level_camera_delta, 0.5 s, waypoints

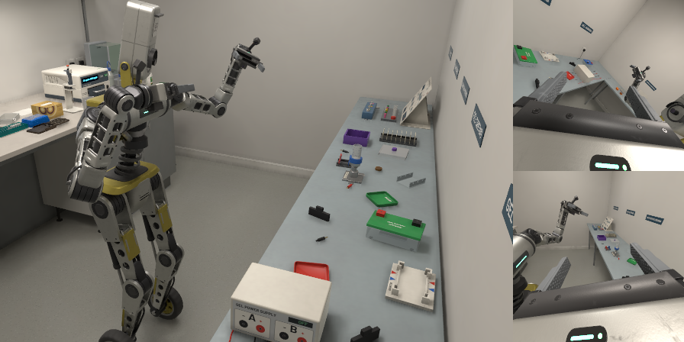R -231 303 1238, 56 7 82, 80 -31 -52, 110. L -16 307 1782, 20 7 -98, -88 -43 -21, 110. Base. Camera 833, 1 41 91, 100 -3 0

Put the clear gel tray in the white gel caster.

R502500500500500500500 L501501501500500500500 B586508605
